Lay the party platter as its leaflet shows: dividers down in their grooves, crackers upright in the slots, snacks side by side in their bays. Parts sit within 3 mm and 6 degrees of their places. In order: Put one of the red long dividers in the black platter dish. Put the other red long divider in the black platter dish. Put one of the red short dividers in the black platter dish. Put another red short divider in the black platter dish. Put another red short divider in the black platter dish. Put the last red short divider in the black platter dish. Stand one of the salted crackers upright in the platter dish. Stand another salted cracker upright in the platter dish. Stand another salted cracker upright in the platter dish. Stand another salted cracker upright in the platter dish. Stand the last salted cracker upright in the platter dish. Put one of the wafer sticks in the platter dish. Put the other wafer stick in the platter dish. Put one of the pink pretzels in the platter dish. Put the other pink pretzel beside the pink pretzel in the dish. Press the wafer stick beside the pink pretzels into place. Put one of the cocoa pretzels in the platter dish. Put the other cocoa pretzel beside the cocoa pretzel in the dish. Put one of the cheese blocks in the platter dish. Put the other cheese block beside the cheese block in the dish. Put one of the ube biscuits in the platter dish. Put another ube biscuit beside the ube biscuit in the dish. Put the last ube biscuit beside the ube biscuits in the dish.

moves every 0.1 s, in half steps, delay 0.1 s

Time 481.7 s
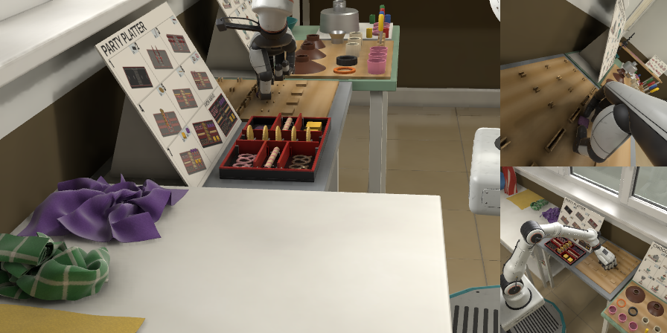C521 R503633712501600501497499600008t525546655i525588656m509561605r486557594l470555584e590517641

Rt500499500m500500499r500500499l500500499
Rm500500496r500501496l500501497
Rt500502500i500498500r500500496
Rm500500496r500500496l501501497
R503498499m500500497r500501497l501500498
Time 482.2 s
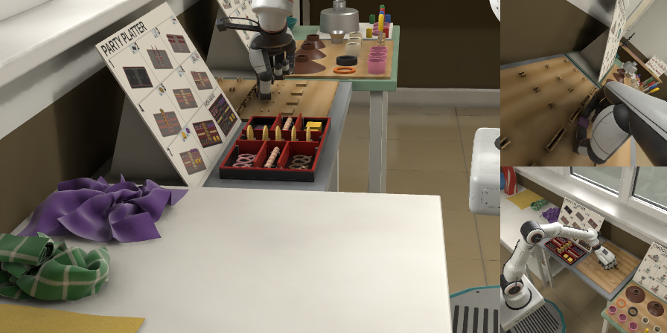C521 R503633712501600500497500600009t524544655i525588656m509562602r486558591l469556582e590517641

hold
R502496501t500502499l500500499
Rm500501499
R500496500r500500499
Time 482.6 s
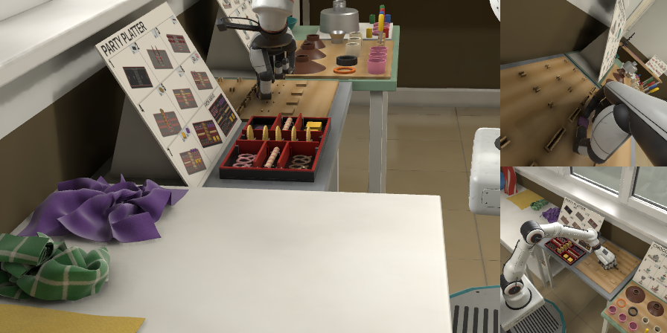C521 R503633712501600500497500600008t524545655i525587656m509562599r486558588l470557580e590517641

R501496498i500498499
R501494498
R503490499
R506484499
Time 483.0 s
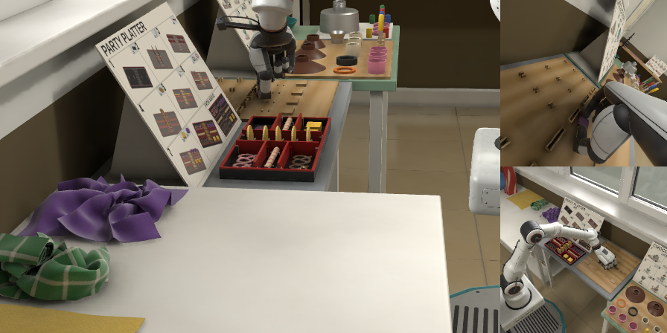C521 R503632712501600500497500600008t525545654i525587656m509562598r486558587l469557579e590517641

R516482494500498500500
R533482486500496500500
R542490482500496500500
R540504483
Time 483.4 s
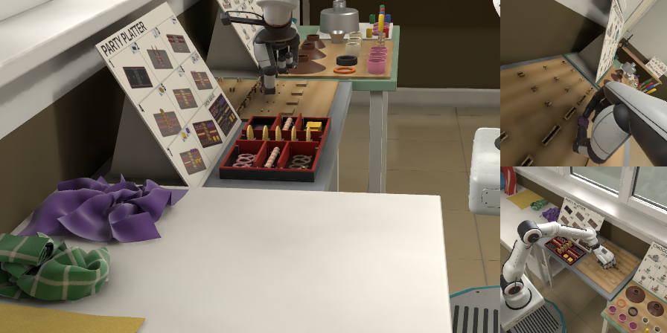C521 R506629710501600501495500600008t525545654i525587656m509562598r486558587l469557579e595514639

R528514487
R513516494
R504512498
hold
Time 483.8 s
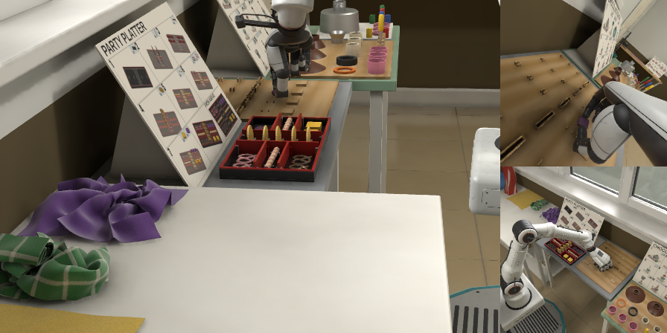C521 R512631708501600501494499600008t524545654i525587656m509562598r486558587l469557579e598512637

hold
hold
R502498501500498500500t500501500i500499500
Rt500499500i500499500
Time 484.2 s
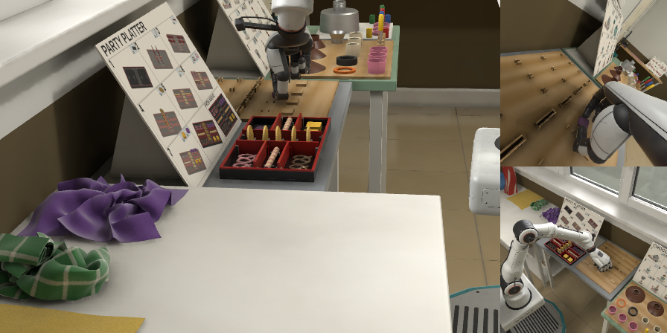C521 R512632707501600501494500600008t524545654i525587656m509562598r486558587l469557579e598512638

Ri500501500
Rt500498500i500502500
Rt500498500i500503500
Ri499503500m500500501r500500501l500500501
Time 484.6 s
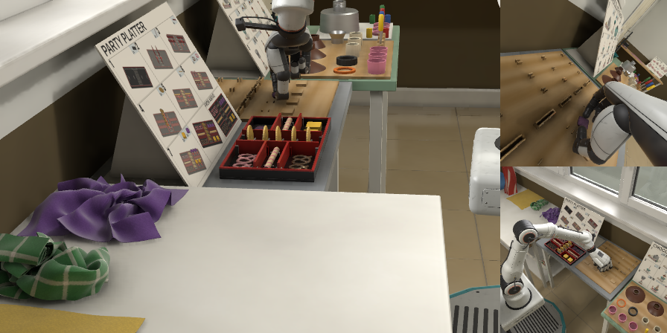C521 R512632708501600501493500600010t524544654i525588656m509562598r486558587l469557579e598512638

Rm500500504r500500503l500500502
Rt500499500m500499505r500499504l501499503
R501492498i500501500m499500503r500500503l501499504
R503482499m499500503r500500503l500500502
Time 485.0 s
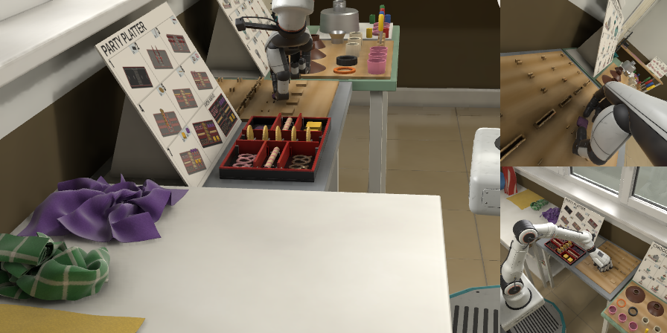C521 R512632708501600501493500600013t524542654i524591657m509562602r486558590l469556581e598512638

R503478499r500500502l500500502
R503482499m500500502r500499502
R500488500
Rm500500501
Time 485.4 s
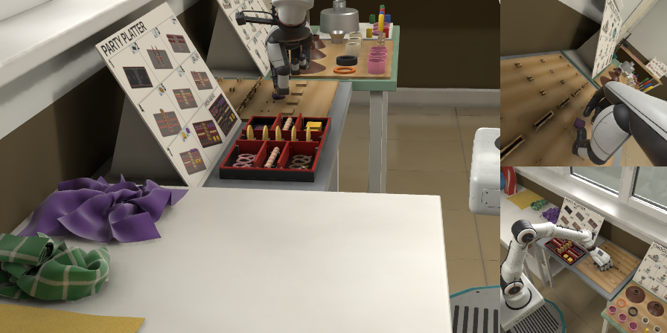C521 R512629707501600501494500600014t524542654i525592657m509562604r486557593l469556584e600511637

hold
R503498499
hold
R503494499500494500500t500498500i500502500
R500488500500482500500
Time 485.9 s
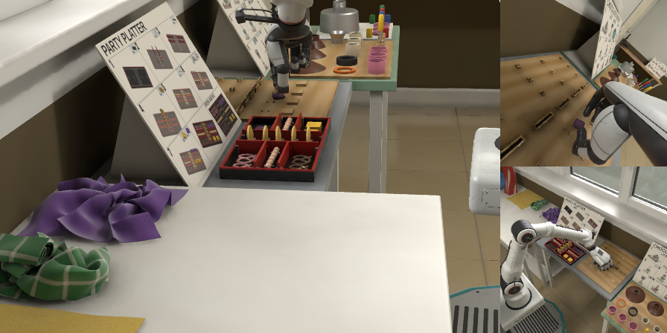C521 R512628707501600501493500600014t524542654i525592657m509562605r486557594l469556584e600511637

R500486500499472502500
R500490500499466502500
R500494500499464502500
R501496498499464502500
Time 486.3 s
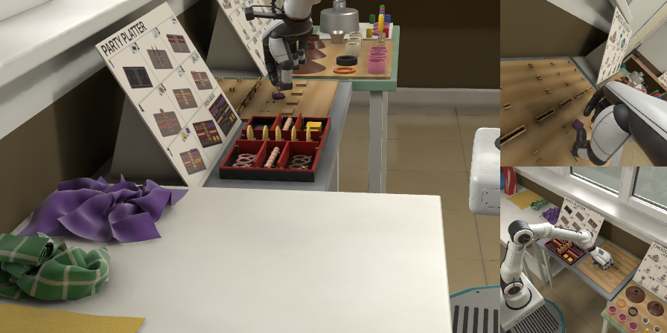C521 R512626708501600500474500597016t524540654i525594657m509562605r486557594l469556584e604509636

R501496498501462503500
R501496498501462503500
R501498498499462502500
R502496501499462502500
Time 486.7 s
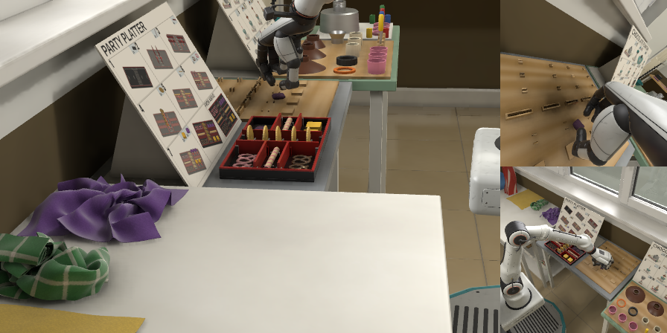C521 R512626707501600500448500585017t524540654i525594657m509562605r486557594l469556584e609508636

R502498501499466502500
R502498501499470502500
R502498501499472502500
R500498500499474502500
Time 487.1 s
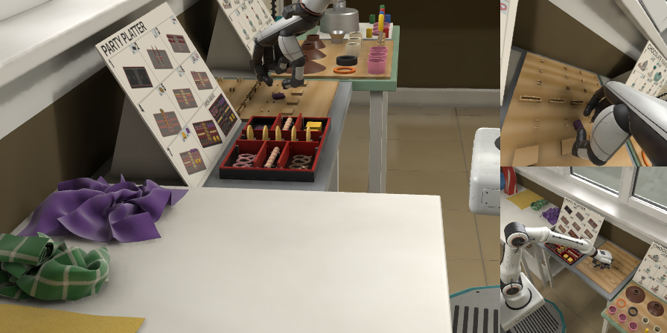C521 R512626707501600500427501569017t524540654i525594657m509562605r486557594l469556584e611507637

R502498501499474502500
R502498501500474500500
R503498499500474500500
R501498498497472501500
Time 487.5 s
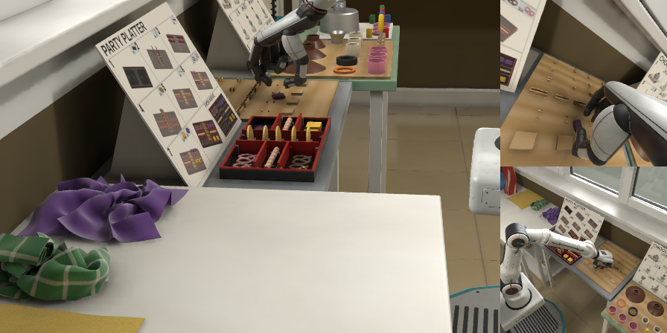C521 R512626707501600501415501552017t524540654i525594657m509562605r486557594l469556584e611508639

R500498500497468501500
R498498499499464502500
R500498500499462502500
R500496500499462502500
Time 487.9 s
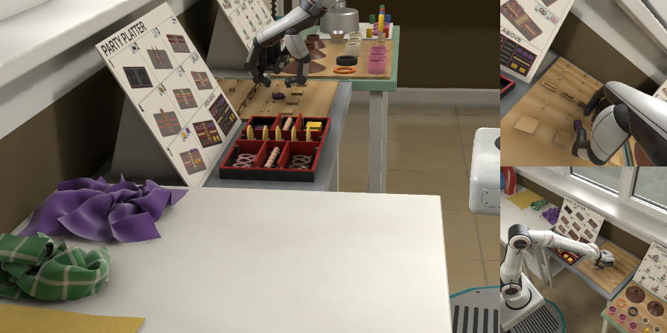C521 R511626707501600501405501530017t524540654i525594657m509562605r486557594l470556584e610509643

R501498498497462501500
R501498498497462501500
R500500500497464501500
R500500500497464501500
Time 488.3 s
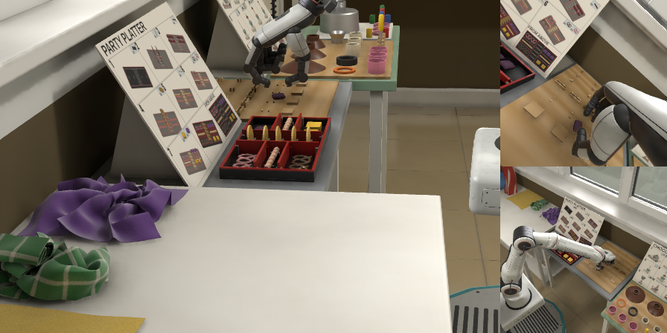C521 R511625707500600501400500501017t524540654i525594657m509562605r486557594l470556584e608511648

R501504498497466501500
R501506498497474501500
R500506500498484499500
hold
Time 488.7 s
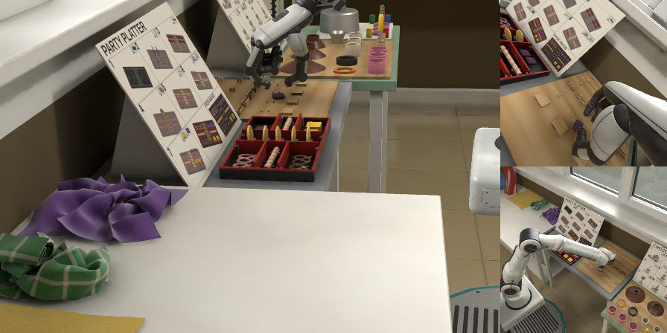C521 R511626707500600500403499476017t524540654i525594657m509562605r486557594l470556584e605514653

R501500498500498500500
hold
hold
hold
R502512501499506502500
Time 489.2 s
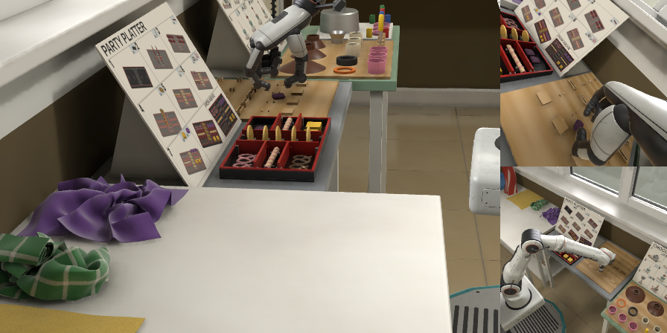C521 R510627707500600500404500473017t524540654i525594657m509562605r486557594l470556584e604515654

R503526502499510502500
R504530500
R503522499500502500500
R501512498
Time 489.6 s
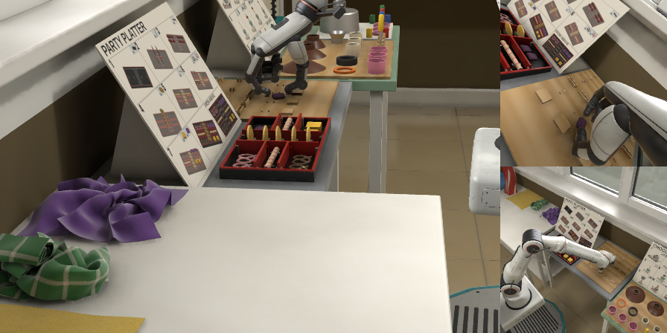C521 R511631707499600499403499478017t524540654i525594657m509562605r486557594l470556584e603516655

R501502498
hold
Ri499500500
Rt500504500i500497500
Rt500506500i500495500
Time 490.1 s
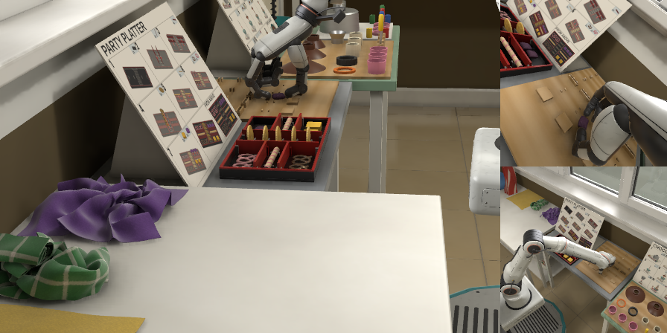C521 R511633707499600499402499478017t524540654i524594656m509562605r486557594l470556584e603516655

Rt500505500
Ri500495500
Rt500498499i500499499m500500499r500500499l501500499
Rm500500497r500501497l501500497
Rt500501499i500498499m500500496r500500496l501500496
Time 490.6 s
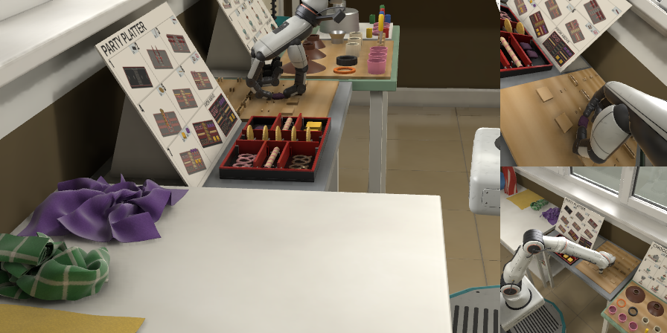C521 R511633707499600499402499478012t524543654i525590656m509561604r486557593l470556584e603516655

Rm500500496r500500496
Rm500500497r499501497l500501498
Rm500500498
R500496500l500501499
Rm500500499r500501499
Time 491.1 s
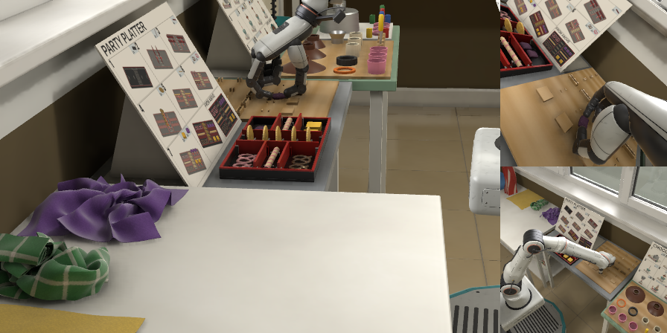C521 R511633707499600499402499478011t524543654i525590656m509562599r486558588l470557580e603516655

R501496498
R501496498
R501496498
R503496499
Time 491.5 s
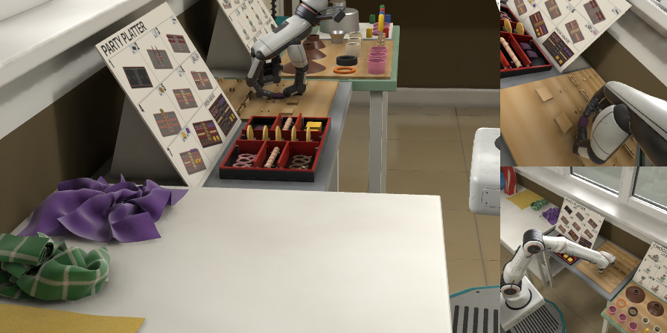C521 R511632707499600499402499478011t524543654i525589656m509562599r486558588l470557579e603516655

R503494499t501501500
R501490498
R501486498
R501484498
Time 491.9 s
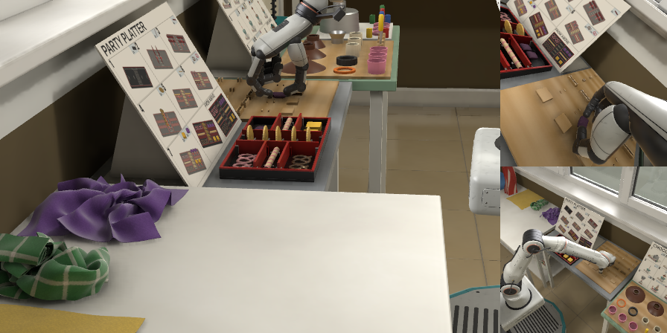C521 R511631707500600499402499478010t525544654i525589656m509562599r486558588l470557579e603516655

R502484501
hold
hold
hold
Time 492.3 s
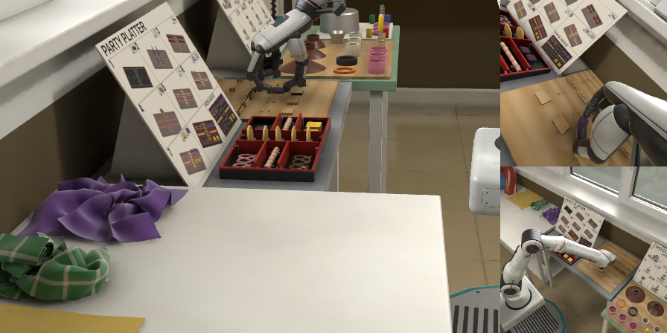C521 R511629707499600499402499478010t525544654i525589656m509562599r486558588l470557579e604515654

R501498498
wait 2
R500492486500512500500
R498486473502524501500
R498484466503532502500
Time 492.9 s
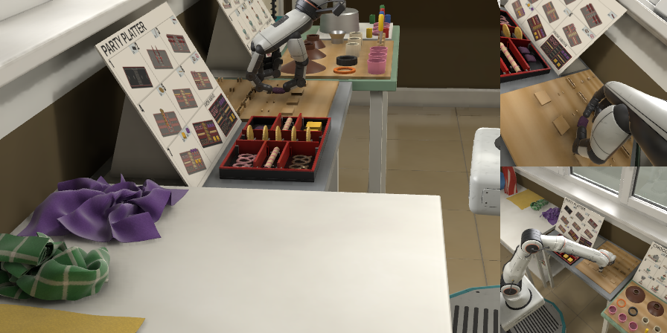C521 R510629706500600499402499481010t525544654i525589656m509562599r486558588l470557579e605514653

R499490468503534502500
R498494470502534501500
R497494472502536501500
R498496470504536500500t499501500
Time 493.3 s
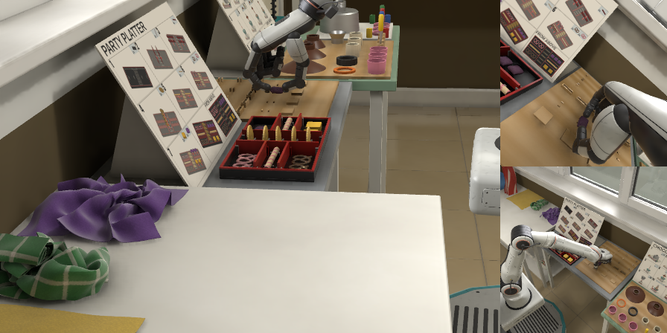C521 R510627700499600500400499506010t525544654i525589656m509562599r486558588l470557579e610509644

R498496470504534500500
R497496475503530502500
R499496480502524501500i500498500
R497496482502522501500
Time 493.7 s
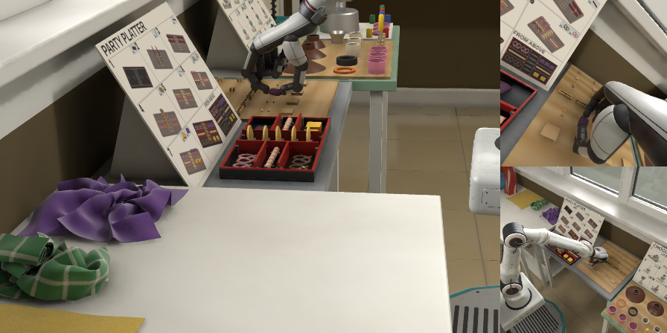C521 R509626694498600502405498532010t524544654i525589656m509562599r486558588l470557579e613506636

R497496482502520501500t500502499
R499498483502518501500
R498498484500516500500
R497496486500516500500t501502500
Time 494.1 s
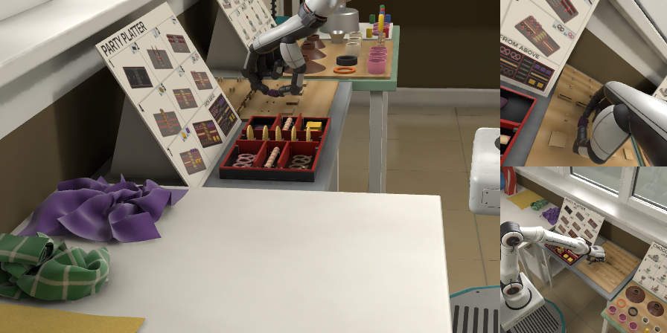C521 R509626691498600504412497546010t524544654i525589656m509562598r486558588l470557579e615505633

R498498484500516500500
R499498483502520501500
R500498481502520501500
R497498482500522500500
